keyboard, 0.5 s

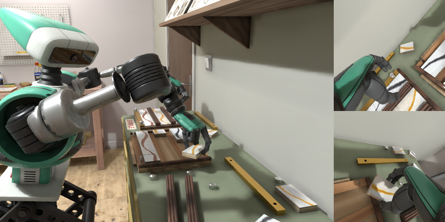R 94 365 878, 3 100 -2, 82 -4 -57, 51, tips 15 14 124, 24 80 125, 7 80 125, -10 42 57, -21 40 53. L 34 293 1333, -1 100 0, -100 -1 10, 65, tips 15 -7 124, 24 -87 125, 7 -87 125, -10 -41 66, -22 -39 60. Base. Camera 463, 0 25 97, 100 2 0

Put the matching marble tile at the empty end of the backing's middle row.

R> a51 f1 w39 q35 l2 x15 middle 0 -1 0 ring 0 1 -1 little -1 2 -2
